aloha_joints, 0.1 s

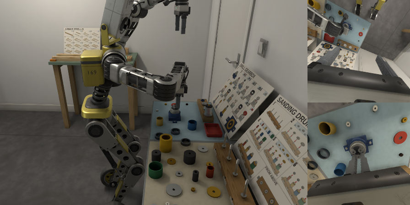R joints 84 52 -87 120 86 -91 80, 373 -186 79, 0 0 -100, 20 98 0, 12. L joints 151 -17 -138 37 -9 110 -139, 401 -47 452, 0 0 -100, 0 100 0, 110. Torso joints 371. Base. Camera 83 -1243 613, 13 89 -43, 99 -15 0
[2.632, -0.291, -2.409, 0.651, -0.149, 1.920, -2.425, 1.00, 1.466, 0.912, -1.510, 2.102, 1.503, -1.583, 1.390, 0.11, 0.371, 0.000, 0.000, 0.000]

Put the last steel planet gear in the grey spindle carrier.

[2.632, -0.291, -2.409, 0.651, -0.149, 1.920, -2.425, 1.00, 1.466, 0.912, -1.510, 2.102, 1.503, -1.583, 1.390, 0.47, 0.371, 0.000, 0.000, 0.000]
